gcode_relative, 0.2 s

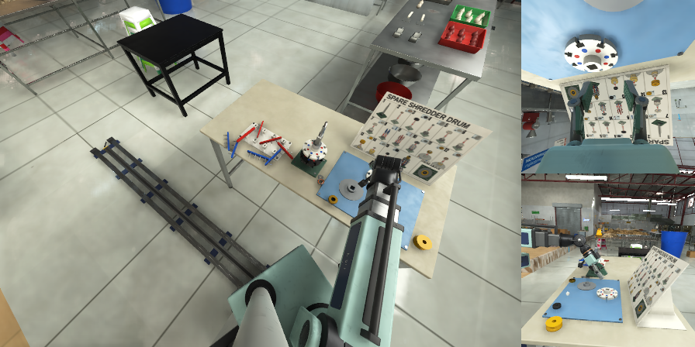R 662 286 98, 62 9 -78, -11 99 3, 52. Base. Camera -10 226 783, 26 42 -87, 85 -53 0

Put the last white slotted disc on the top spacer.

G91 G1 X20.2 Y-14.4 Z-8.3 A-1.0 B0.4 C7.2 S52.5
